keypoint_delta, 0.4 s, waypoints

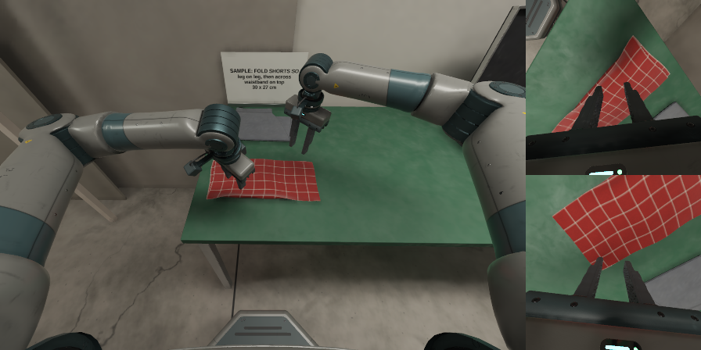R 126 462 537, -2 99 10, -75 -9 66, 42. L -83 471 393, -1 95 31, -75 -21 63, 42. Base. Head 0 49. Camera 589, 0 75 66, 100 0 0

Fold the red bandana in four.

R422535549520498496483506445 L561528525481514460518496509 B500500500
